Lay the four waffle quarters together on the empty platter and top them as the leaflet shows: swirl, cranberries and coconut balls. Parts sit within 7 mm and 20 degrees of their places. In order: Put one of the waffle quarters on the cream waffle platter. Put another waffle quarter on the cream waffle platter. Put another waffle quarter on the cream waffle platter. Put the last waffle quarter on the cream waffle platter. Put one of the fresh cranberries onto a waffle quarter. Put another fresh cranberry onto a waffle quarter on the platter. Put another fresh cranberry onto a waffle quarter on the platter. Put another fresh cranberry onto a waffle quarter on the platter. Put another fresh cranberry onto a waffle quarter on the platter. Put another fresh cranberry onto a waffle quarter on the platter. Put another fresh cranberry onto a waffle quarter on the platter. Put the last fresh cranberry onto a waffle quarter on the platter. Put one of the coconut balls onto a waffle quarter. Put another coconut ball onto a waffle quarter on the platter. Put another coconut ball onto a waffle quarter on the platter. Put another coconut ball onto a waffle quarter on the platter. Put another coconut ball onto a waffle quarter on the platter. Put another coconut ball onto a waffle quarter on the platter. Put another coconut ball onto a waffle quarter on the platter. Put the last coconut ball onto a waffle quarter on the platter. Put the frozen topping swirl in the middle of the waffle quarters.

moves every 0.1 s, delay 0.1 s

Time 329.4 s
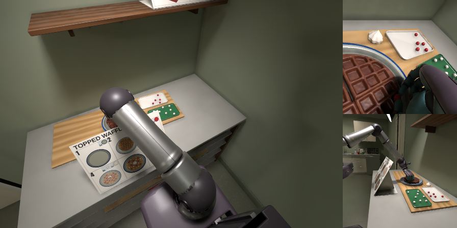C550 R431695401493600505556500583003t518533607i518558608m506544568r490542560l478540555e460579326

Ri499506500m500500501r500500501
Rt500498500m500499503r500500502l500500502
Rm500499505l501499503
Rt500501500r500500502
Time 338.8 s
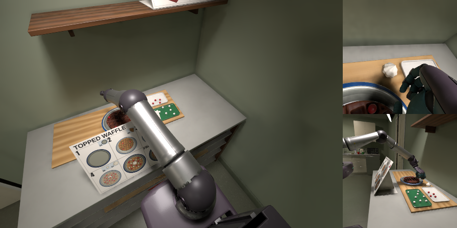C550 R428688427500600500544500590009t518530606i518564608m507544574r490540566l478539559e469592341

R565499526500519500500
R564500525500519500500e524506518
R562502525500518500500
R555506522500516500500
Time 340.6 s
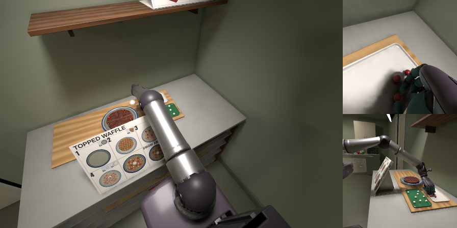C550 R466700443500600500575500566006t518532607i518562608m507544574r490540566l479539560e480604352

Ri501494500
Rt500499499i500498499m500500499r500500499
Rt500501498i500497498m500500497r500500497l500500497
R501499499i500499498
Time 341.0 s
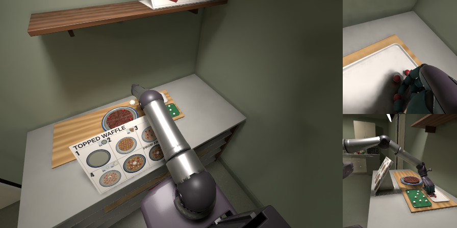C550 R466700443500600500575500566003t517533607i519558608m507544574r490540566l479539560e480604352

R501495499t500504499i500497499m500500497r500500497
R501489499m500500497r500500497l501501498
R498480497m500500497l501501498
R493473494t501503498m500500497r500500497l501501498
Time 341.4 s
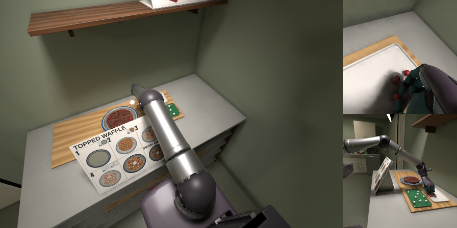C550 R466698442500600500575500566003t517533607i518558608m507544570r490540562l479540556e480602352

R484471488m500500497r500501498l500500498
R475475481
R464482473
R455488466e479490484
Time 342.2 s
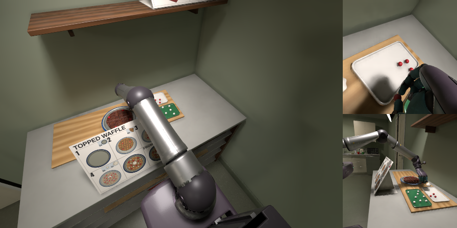C550 R443688426500600500575500566003t518534606i518558608m507544567r490541560l479540554e468593342

R447503460
R453506464
R464510473
R475514481
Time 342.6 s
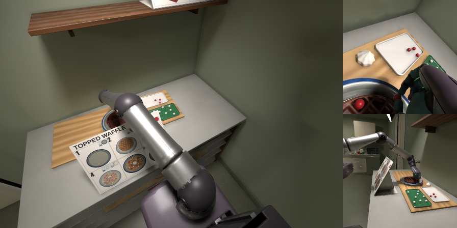C550 R425689414500600500575500566003t518534606i518558608m507544567r490541560l479540554e460597336

R487516489
R495514495
R500509498
hold
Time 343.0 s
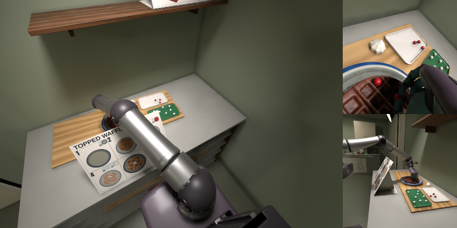C550 R420694410500600500575500566003t518534606i518558608m507544567r490541560l479540554e458601335

hold
hold
Rt500502499r500501499
Rt500501500i500499500r500500499
Rt500499500i500501500r500499500
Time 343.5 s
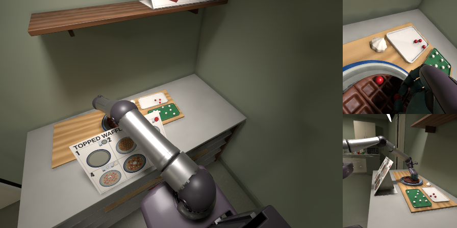C550 R420695410500600500575500566003t518533606i518558609m507544567r490542559l479540554e457602335

Rt500496500i500504500r500500501
Rt500495500i499505500
Rt500497500i499505500m500500503r500500502l500500502
Rm500500505l501498503
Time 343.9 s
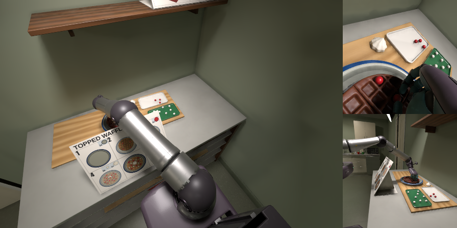C550 R420695410500600500575500566009t518529606i518563609m507544567r490541560l479540554e457602335

Ri500501499m500500506r500500502
R501498500r500500502l501499503
R501494500m499500503r500500502l500500502
R503488500r500500502
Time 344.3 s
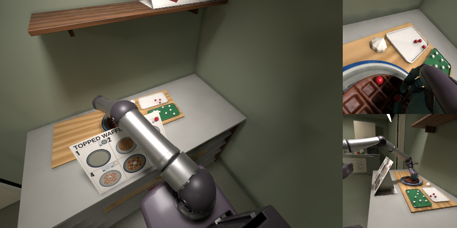C550 R420694410500600500575500566009t518529606i518564608m507544573r490541563l479538558e457601335

R510483504r500500502l500500501
R519481510500501500500l500500501
R533484519500503500500r500500502
R546489526500505500500r500499501e521489517
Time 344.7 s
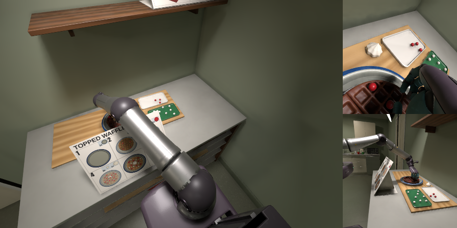C550 R424689413500600500576500565009t518529606i518564608m506543574r490541565l479538559e460596336

R555494531500507500500e526492520
R560497533500508500500
R561498535500508500500
R562499535500508500500
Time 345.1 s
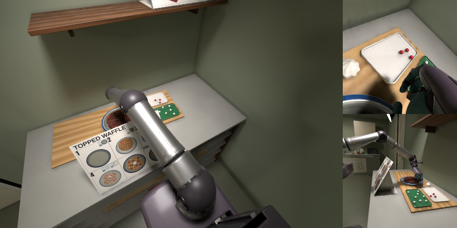C550 R443688424500600500581500558009t518529606i518564608m506543574r490540566l479538559e469594342

R562499535500508500500
R562499534500508500500
R559501533500508500500
R556503532500507500500
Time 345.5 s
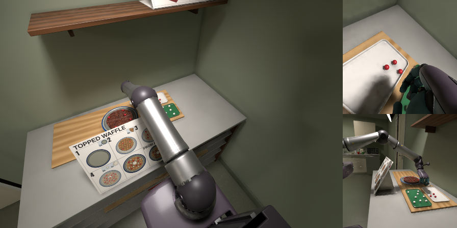C550 R463688435500600500586500551009t518529606i518564608m506543574r490540566l479538559e477596348

R549509527500507500500
R540515522501505500500
R528520515501504500500
R518523509
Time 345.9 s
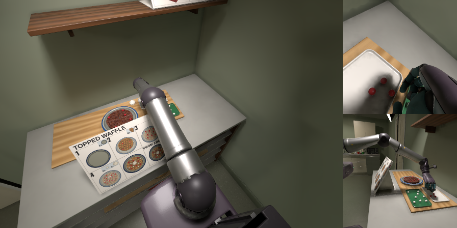C550 R477692443500600500589500545009t518529606i518564608m506543574r490540566l479538559e483603353

R509524504
R504521501
R501514500
R501507499
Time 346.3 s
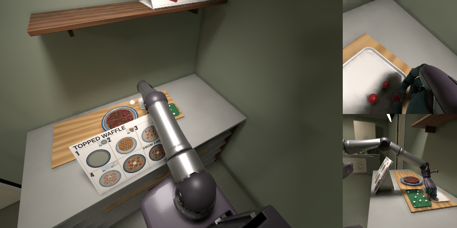C550 R479699445500600500590500544009t518529606i518564608m506543574r490540566l479538559e484609355

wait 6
R500499499
hold
hold
hold
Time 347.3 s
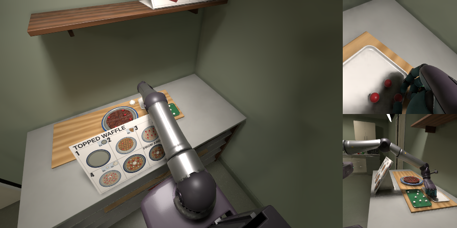C550 R479700445500600500590500544009t518529606i518564608m506543574r490540566l479538559e484610355

Rt499505500i500495500
hold
Ri501495500
Rt500502500i501495500
Rt500497500i500499500
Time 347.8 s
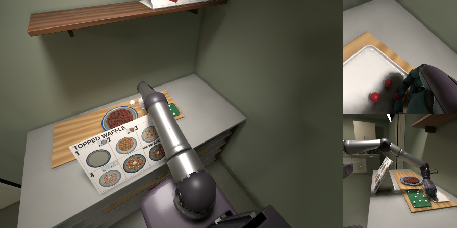C550 R479700445500600500590500544003t517534607i518560608m506543574r490540566l479538559e484610355

Rt500500498i500498498m500500499r500500499l500501500
R501499498t501501498i500498498m501500497r500500497l501501498
R501495498t501503499i501496499
R500489498m500500497r500500497l501500497
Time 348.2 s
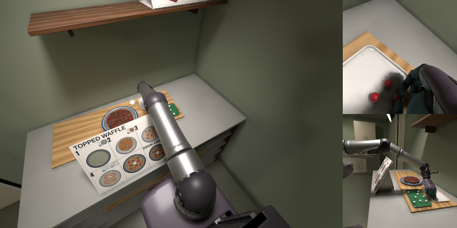C550 R479700444500600500590500544003t518533606i518558607m506543572r490540564l479539558e484609355

R498480497500499500500m500500497r500500497e501486499
R494473493500498500500t500503499i500496498m500500497l500500498e500476496
R486471487500496500500m500500497r500501498l500501498e497469492
R477475479500494500500
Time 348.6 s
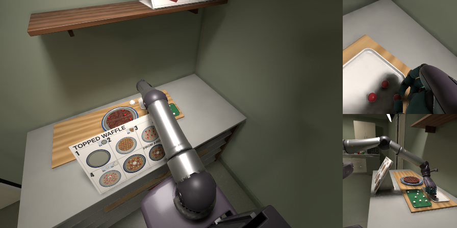C550 R478694443500600500589500545003t518533607i518558608m507543568r491540561l479539555e484602353

R467482471500491500500
R460488465500489500500m500501499r499501499
R454493459500488500500
R450497456500487500500
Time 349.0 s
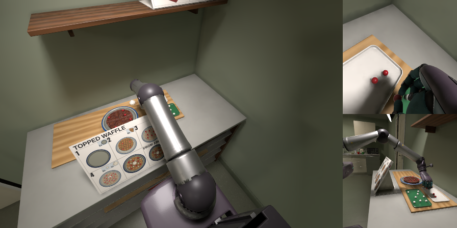C550 R467688434500600500584500554003t518533607i518558608m506544567r490541560l479540554e478590347

R448499454499486500500
R447499454499486500500e478483476
R447499454499486500500e480486477
R447499454500486500500e480488476
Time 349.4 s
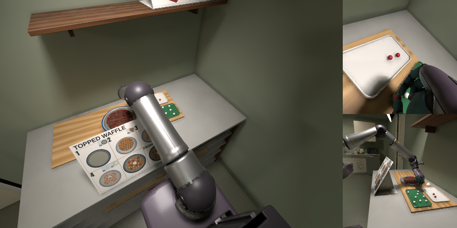C550 R449688420500600500575500566003t518533607i518558608m506544566r490541560l479540554e470583338

R448500454500485500500e479490476
R449501454500486500500e479493476
R452503457500487501500
R458506463500490501500
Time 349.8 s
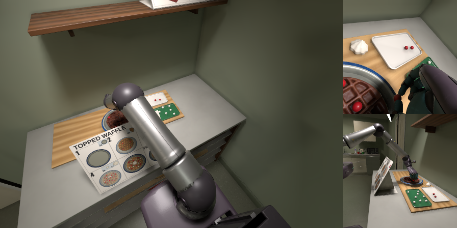C550 R431688405500600500563500578003t518533607i518558608m506544566r490541560l479540554e463580330

R468510472500493500500
R479514480500496500500
R489515489
R496514495
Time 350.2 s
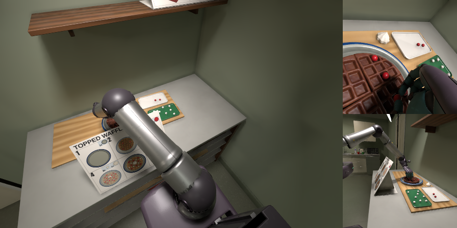C550 R421692396500600500556500583003t518533607i518558608m506544566r490541560l479540554e459583327

hold
R501505499
hold
hold
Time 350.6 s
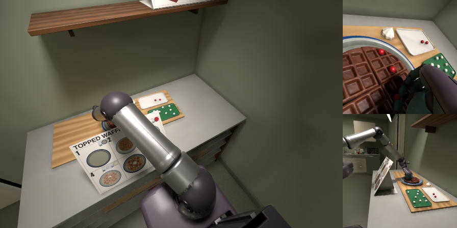C550 R420695395500600500556500583003t518533607i518558608m506544566r490541560l479540554e458585327

Rt499503498l500500499
hold
hold
hold
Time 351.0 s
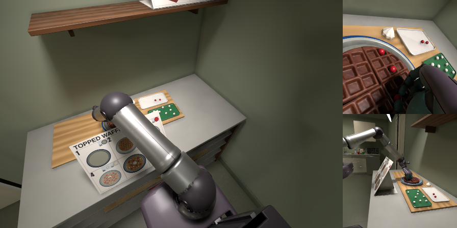C550 R420695395500600500556500583003t517533607i518558608m506544566r490541559l478540553e458585327

R502498500
hold
hold
hold
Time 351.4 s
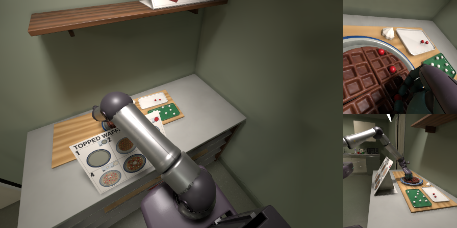C550 R420695395500600500556500583003t517533607i518558608m506544566r490541559l478540553e458584327

Ri501497499
Rt500501500i500499500
Rt500499500i500501500
R501500500t500496500i499503499
Rt500495500i499505500
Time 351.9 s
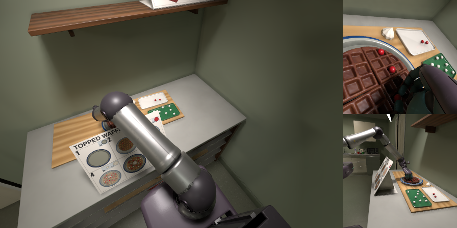C550 R420695395500600500556500583004t517533607i518558608m506544566r490541559l478540553e458584327

Rt500498500i499506500m500500502r500500502l500500502
Rm500499505r500498503l501498503
Ri500502500m500500506r500498504l501498503
R501498500m500500505l501499503
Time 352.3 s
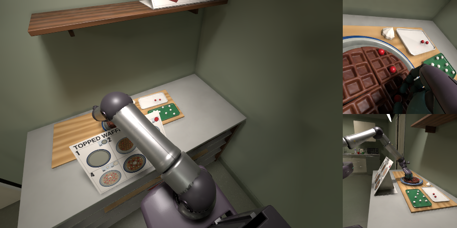C550 R420695395500600500556500583009t517530607i517564608m506544569r490540562l479539556e458585327

R501493500m500500503r500500502
R502488501r500500502
R507483506m500500501l500500502
R514482513r500500502
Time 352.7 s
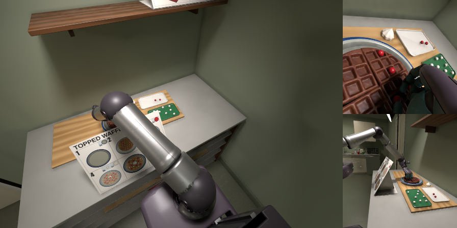C550 R420693396500600500556500583009t517530607i518565608m506544573r490539564l479539558e459583327

R525485525r500501501
R533488536r500501501e521496519
R540493544
R543496548
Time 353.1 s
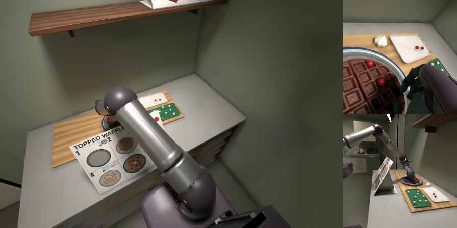C550 R428688404500600500556500583009t517530607i518565608m506544574r490540566l479539559e465580332

R545498550
R545499550
R546499550
R546499550
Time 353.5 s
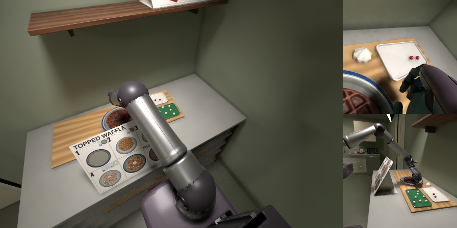C550 R442688420500600500556500583009t517530607i518565608m506544574r490540566l479539559e472583340

R546499549e528517528
R545500549
R543501548
R540505544
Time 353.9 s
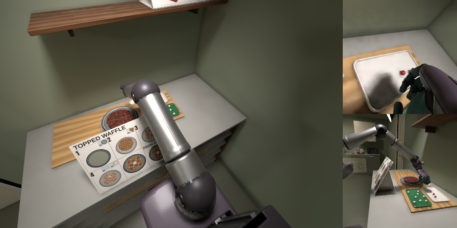C550 R457688437500600500556500583009t517530607i518565608m506544574r490540566l479539559e481589348

R535510538
R529515530
R520519521
R512522513
